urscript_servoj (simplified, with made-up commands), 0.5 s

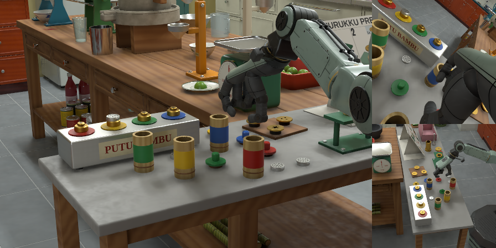R joints 34 7 102 16 -75 -19, 560 -230 101, 3 6 -100, 97 -22 1, 29, tips 22 23 129, 22 90 131, 8 52 89, -13 49 80. Torso joints 735. Camera -219 866 520, 62 -72 -30, -76 -65 -2
servoj([0.5936, 0.1212, 1.7847, 0.2830, -1.3060, -0.3375])
rq_move(190)
set_thumb([0.022, 0.023, 0.129])
set_index([0.022, 0.090, 0.131])
set_middle([0.008, 0.052, 0.089])
set_ring([-0.013, 0.049, 0.080])
set_torso([0.735])

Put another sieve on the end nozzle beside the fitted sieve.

servoj([0.7693, -0.0164, 1.7793, 0.4196, -1.2595, -0.5548])
rq_move(191)
